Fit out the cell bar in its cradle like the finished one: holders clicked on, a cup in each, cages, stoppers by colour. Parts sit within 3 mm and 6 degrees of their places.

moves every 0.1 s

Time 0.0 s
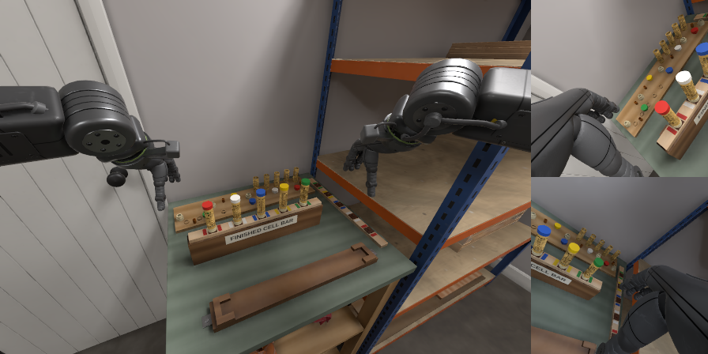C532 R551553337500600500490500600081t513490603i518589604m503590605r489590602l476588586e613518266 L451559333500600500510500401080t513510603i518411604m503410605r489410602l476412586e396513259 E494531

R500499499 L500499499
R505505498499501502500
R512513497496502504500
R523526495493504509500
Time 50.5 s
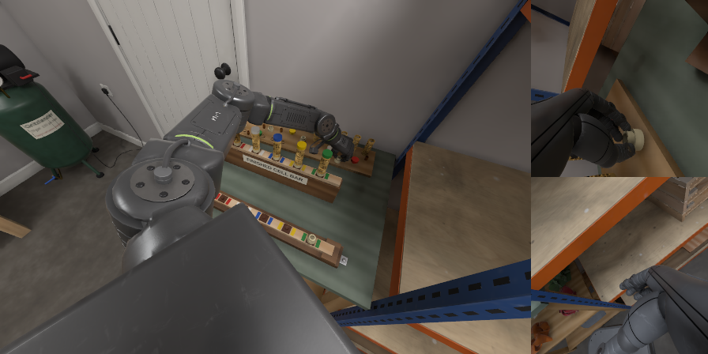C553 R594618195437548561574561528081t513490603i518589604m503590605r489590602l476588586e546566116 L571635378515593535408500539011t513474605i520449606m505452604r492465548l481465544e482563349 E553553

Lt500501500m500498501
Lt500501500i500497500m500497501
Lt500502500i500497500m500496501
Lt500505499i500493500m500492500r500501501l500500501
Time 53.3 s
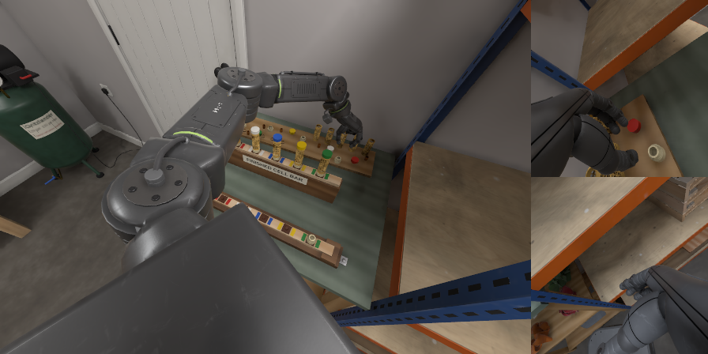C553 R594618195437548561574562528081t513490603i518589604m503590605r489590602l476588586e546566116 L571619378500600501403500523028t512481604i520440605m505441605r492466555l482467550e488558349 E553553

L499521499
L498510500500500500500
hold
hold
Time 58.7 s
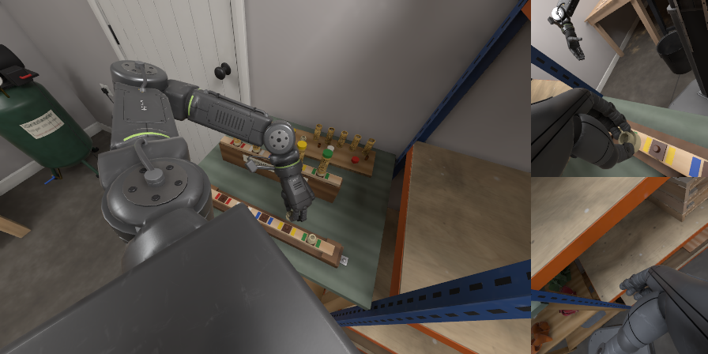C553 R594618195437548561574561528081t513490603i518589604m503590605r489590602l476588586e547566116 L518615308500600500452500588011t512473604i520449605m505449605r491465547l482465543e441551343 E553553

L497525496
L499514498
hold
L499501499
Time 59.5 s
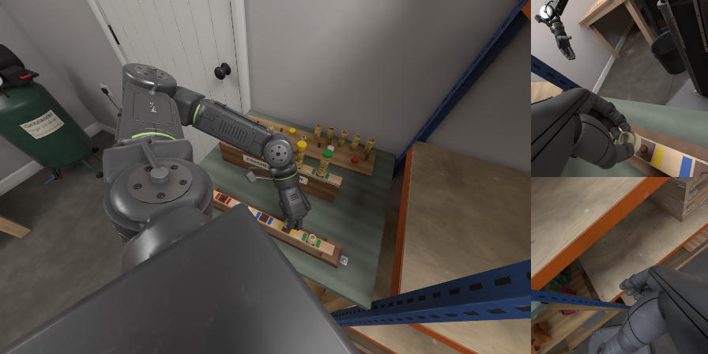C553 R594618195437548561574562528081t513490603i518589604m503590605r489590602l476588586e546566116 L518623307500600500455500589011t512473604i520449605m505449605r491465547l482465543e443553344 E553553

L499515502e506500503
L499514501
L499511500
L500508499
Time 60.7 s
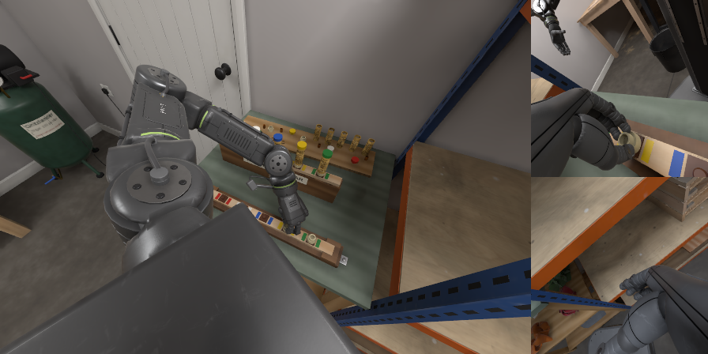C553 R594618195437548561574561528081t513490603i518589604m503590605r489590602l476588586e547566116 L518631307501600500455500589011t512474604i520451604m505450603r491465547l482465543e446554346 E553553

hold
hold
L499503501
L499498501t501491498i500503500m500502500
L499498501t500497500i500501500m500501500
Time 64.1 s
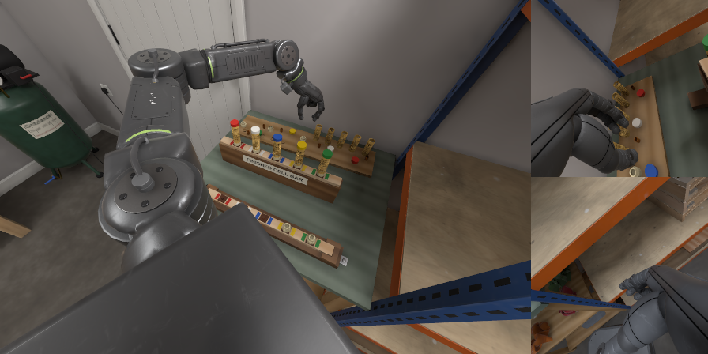C553 R594618195437548561574562528081t513490603i518589604m503590605r489590602l476588586e546566116 L537597386500600499400500492027t513481605i520441606m505441605r492467555l482467550e450547347 E553553

L511545549501479500500
L510547546501479500500
L509550540501479500500
L507550533502480500500
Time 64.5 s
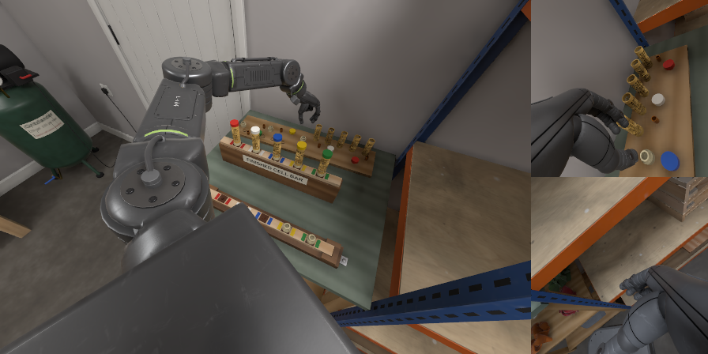C553 R594618195437548561574562528081t513490603i518589604m503590605r489590602l476588586e546566116 L540613402500600498405499468027t513481605i520441606m505441605r492467555l482467550e462552350 E553553

L505544522502484500500e525513502
L503536513502488500500
L501522506
L500511502501496500500
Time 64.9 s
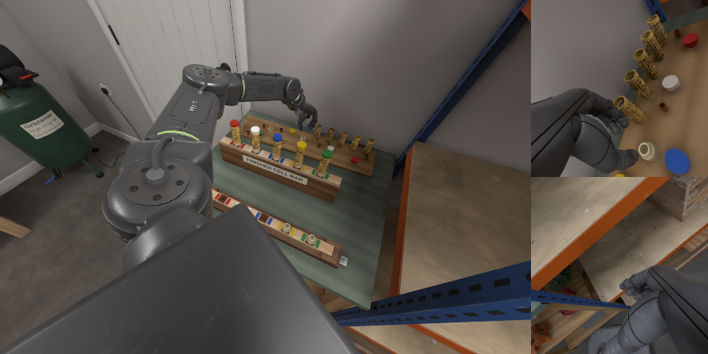C553 R594618195437548561574562528081t513490603i518589604m503590605r489590602l476588586e546566116 L541624406500600499410500456027t513481605i520441606m505441605r492467555l482467550e468556350 E553553

hold
hold
L499499499
hold
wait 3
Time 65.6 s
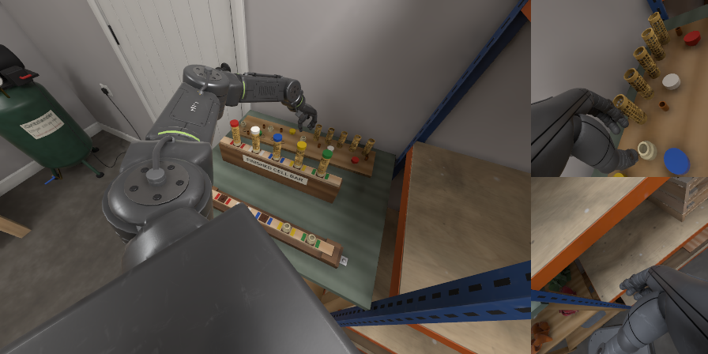C553 R594618195437548561574562528081t513490603i518589604m503590605r489590602l476588586e546566116 L541625407500600500411500455027t513481605i520441606m505441605r492467555l482467550e469556350 E553553

L499511499
L499521500
L499528500
L499526500
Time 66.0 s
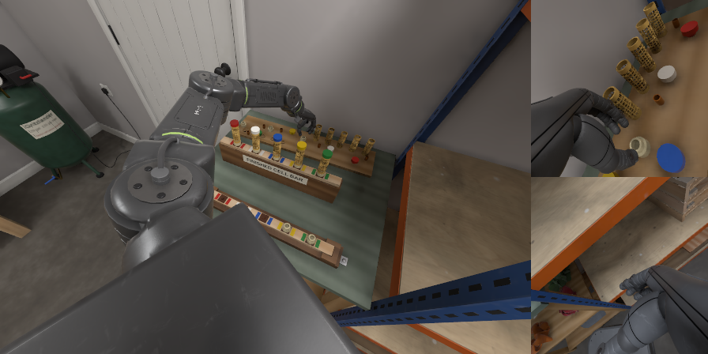C553 R594618195437548561574562528081t513490603i518589604m503590605r489590602l476588586e546566116 L541631407500600500411500455027t513481605i520441606m505441605r492467555l482467550e471559350 E553553

L499520499
L499513499
hold
hold
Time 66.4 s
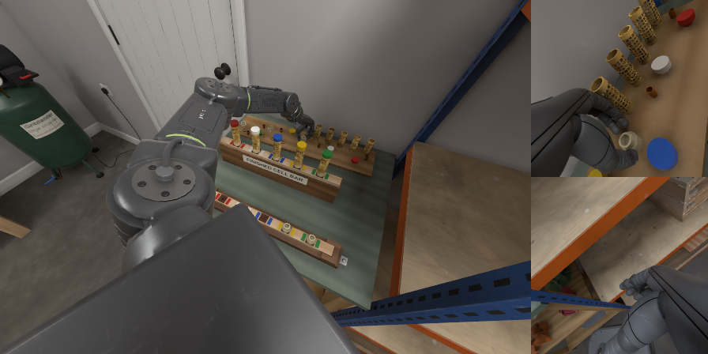C553 R594618195437548561574562528081t513490603i518589604m503590605r489590602l476588586e546566116 L541636407500600500411500455027t513481605i520441606m505441605r492467555l482467550e472562350 E553553

hold
Lt500497500i500505500m500503500
L499499499t500494500i500507500m500505500
hold
Lt500495500i500507500m500505500
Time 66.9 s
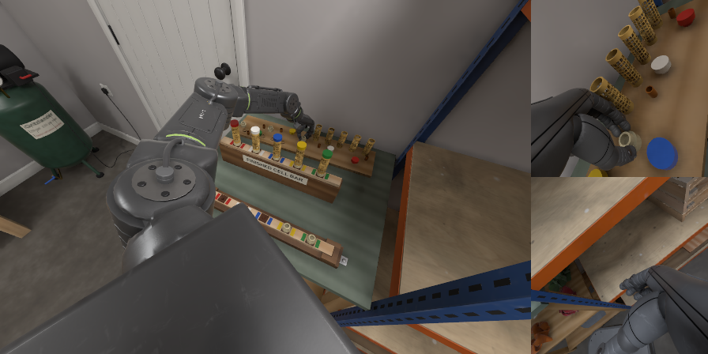C553 R594618195437548561574562528081t513490603i518589604m503590605r489590602l476588586e546566116 L541636407500600500411500455017t513476605i520447606m505445605r492467555l482467550e472562350 E553553

Lt500495500i500507500m500505500
Lt500495500i500507499m500505500
Lt500499500m500501500
Lt501494498m500502499
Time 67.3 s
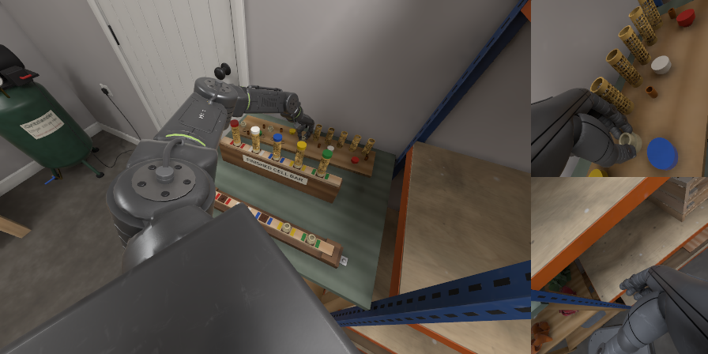C553 R594618195437548561574562528081t513490603i518589604m503590605r489590602l476588586e546566116 L541636407500600500411500455013t512476605i521452606m505448606r492467555l482467550e472562350 E553553

Lt502488496i498505498m500504498r500500498l500500498
Lt502486496m500504498l501500498
L499498499i498506498m500506497r500500497
L499490500i498507498l501500498
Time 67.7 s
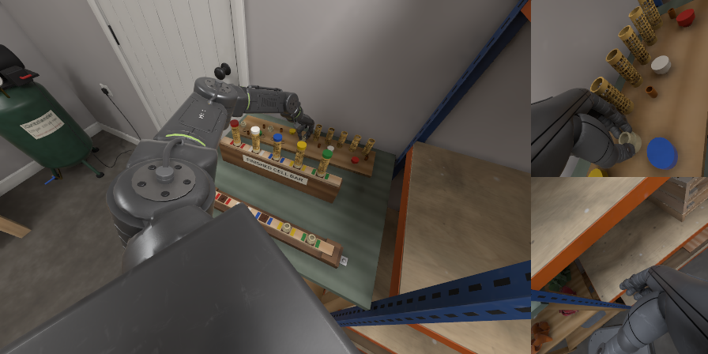C553 R594618195437548561574562528081t513490603i518589604m503590605r489590602l476588586e546566116 L541636407500600500411500455012t512474605i521451606m505447606r492467553l483467548e472562350 E553553

L499479500r500500498
L499462498500503500500r500500498l500500498
L498449495500506500500
L494441488500512500500r500500498l500500498e475474500
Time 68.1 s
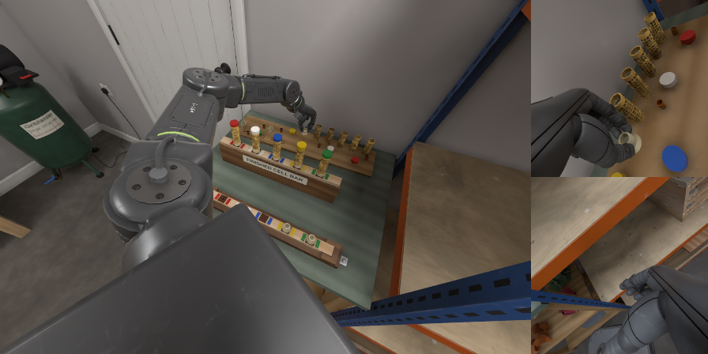C553 R594618195437548561574562528081t513490603i518589604m503590605r489590602l476588586e546566116 L541623406500600500409500459012t512474605i520451606m505447606r492467551l482467546e468557350 E553553

L490440479500517500500e470475498
L486443470500521500500r500500498l500500498e465478495
L483445463500522500500
L481449459499523500500
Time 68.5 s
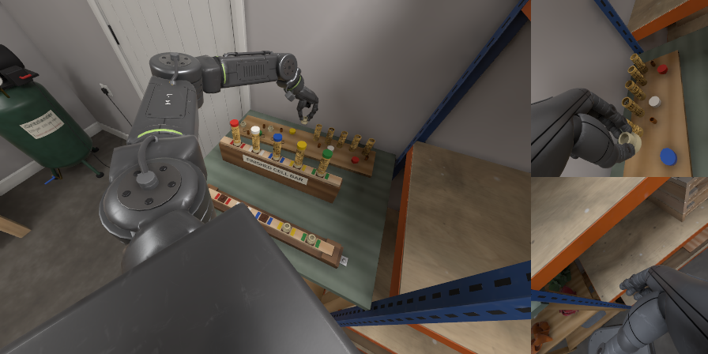C553 R594618195437548561574562528081t513490603i518589604m503590605r489590602l476588586e546566116 L536604396500600501402500481012t512474605i520451606m505447606r492467549l482467544e457549349 E553553

L480453455499523500500
L479457453499523500500r500499499l500499499
L478460450499523500500
L476464448499523500500
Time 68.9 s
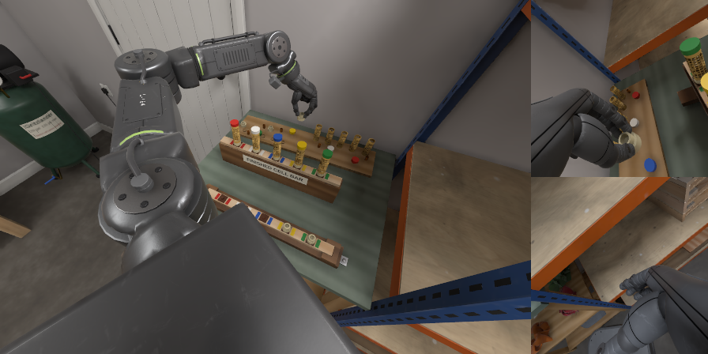C553 R594618195437548561574562528081t513490603i518589604m503590605r489590602l476588586e546566116 L530589381500600501400500507012t512474605i520451606m505447606r492466548l482466543e445546345 E553553

L475468446499523500500
L474476443499522500500m500507497r499499499l500499500
L473484441499522500500
L473497440499523501500
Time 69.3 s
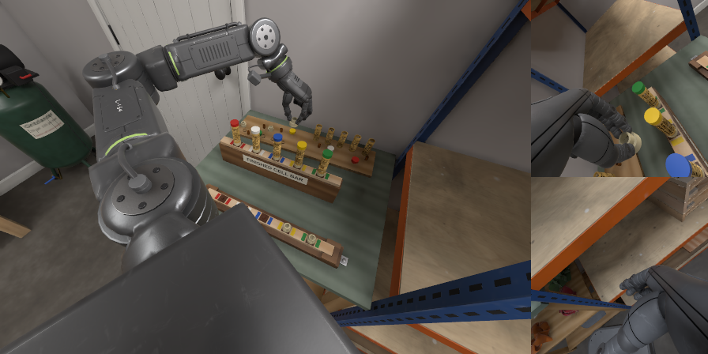C553 R594618195437548561574562528081t513490603i518589604m503590605r489590602l476588586e547566116 L521581362501600501405500532012t512474605i520451606m505447606r491465547l482465543e435546340 E553553

L473509440499523501500
L474520442499523501500t503488497r500498500
Re500500500 L475527444498523500500e478506483
L476532446498523500500
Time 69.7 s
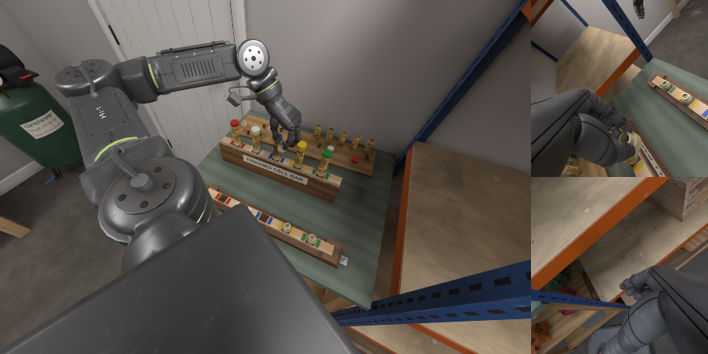C553 R594618195437548561574562528081t513490603i518589604m503590605r489590602l476588586e547566116 L512588342500600501417499556012t513474605i520451606m505447606r491464547l482465543e426547334 E553553

L477535448498523500500
L478539450499522500500
L479543453499522501500
L481547456499522500500
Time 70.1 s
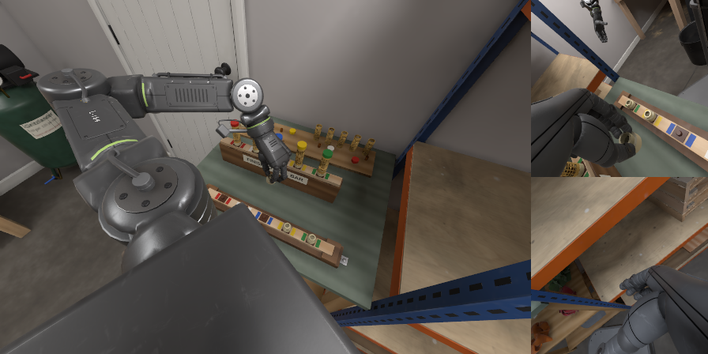C553 R594618195437548561574561528081t513490603i518589604m503590605r489590602l476588586e547566116 L505602326500600501434499576012t513474605i520451606m505447606r491464547l482465543e421548330 E553553

L483549462499522500500
L487547471499520500500
L491542480500517500500
L495533489
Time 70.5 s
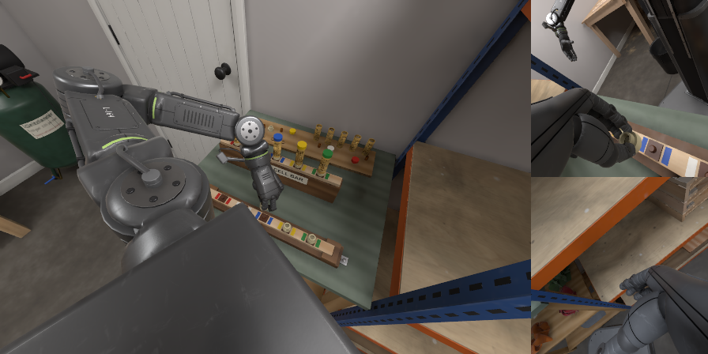C553 R594618195437548561574561528081t513490603i518589604m503590605r489590602l476588586e547566116 L501618316500600500453500588012t513474605i520451606m505447606r491464547l482465543e423548332 E553553

L497524495500505500500
L499513499
L499506500
hold
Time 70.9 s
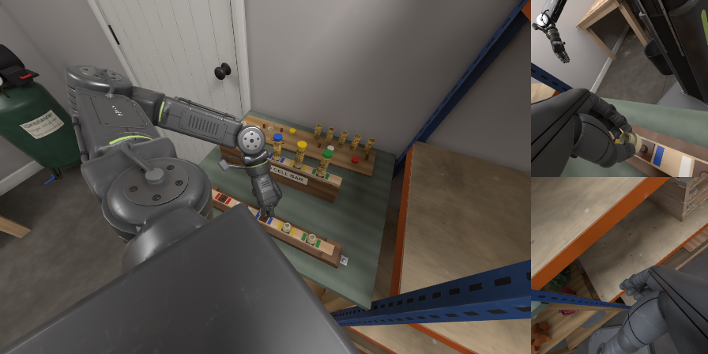C553 R594618195437548561574561528081t513490603i518589604m503590605r489590602l476588586e547566116 L501622315500600500456500590012t513474605i520451606m505447606r491464547l482465543e426549334 E553553

hold
hold
L501505500
L502511500500500501500
L502515500
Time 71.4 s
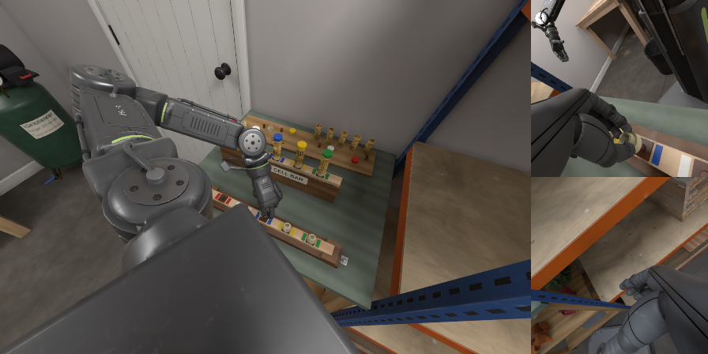C553 R594618195437548561574561528081t513490603i518589604m503590605r489590602l476588586e547566116 L501625316500600500456500590012t513474605i520451606m505447606r491464547l482465543e427549335 E553553

L501514500
L500511500
L499508500
L499506499
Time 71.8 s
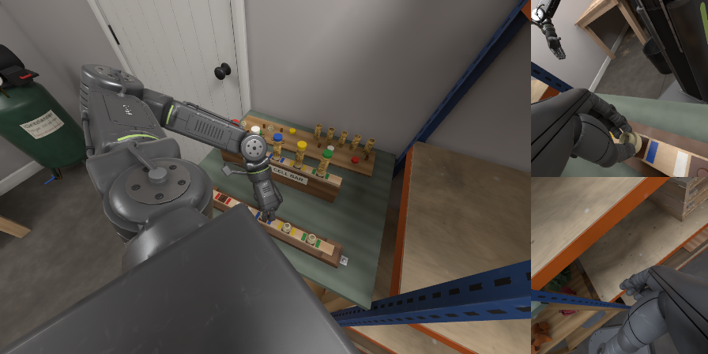C553 R594618195437548561574562528081t513490603i518589604m503590605r489590602l476588586e547566116 L501629316499600500455500590012t513474605i520451606m505447606r491464547l482465543e429550336 E553553

L499506499
L500507500
L500509500
L500510500
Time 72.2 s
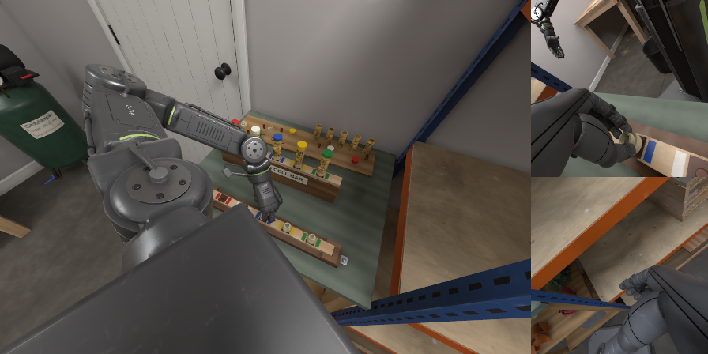C553 R594618195437548561574561528081t513490603i518589604m503590605r489590602l476588586e547566116 L501630316500600500456500590012t513474605i520451606m505448605r491464547l482465543e430550337 E553553

L500511500
L499509500
Lt501487496i499507498m500505498
hold
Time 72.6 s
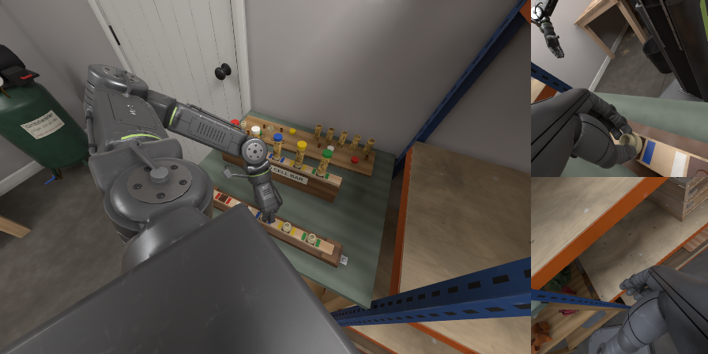C553 R594618195437548561574561528081t513490603i518589604m503590605r489590602l476588586e547566117 L501631316500600500455500590012t513476605i520453605m505450605r491464547l482465543e431550338 E553553

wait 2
L499503502
L499499502t501489497i499504498m500503499
L499498502t500496499i500502499m500501499
Lt500501500i500500499m500500499
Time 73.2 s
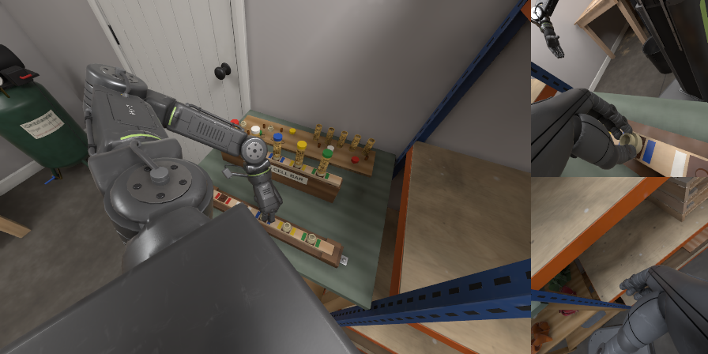C553 R594618195437548561574561528081t513490603i518589604m503590605r489590602l476588586e547566116 L501630315499600500455500590012t513476605i521452606m505449605r491464547l482465543e430550337 E553553

L499499500t500503500i499500500m500500499
Lt500503500i499499500m500499500
Lt500503500i499498500m500498500
Lt500504500i500497499m500497500
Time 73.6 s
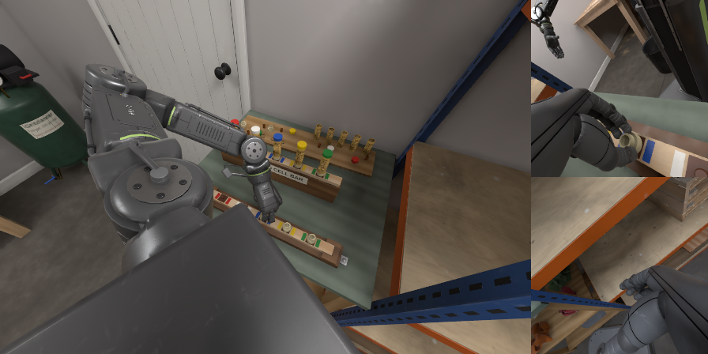C553 R594618195437548561574561528081t513490603i518589604m503590605r489590602l476588586e547566116 L501630316499600500455500590017t513479605i520451606m505448605r491464547l482465543e430550337 E553553

Lt500502500
Li500498500
Lt500499500i500497500r500500501l500500501
L500498500t501500500i500493501m500497501r500502505l500501503
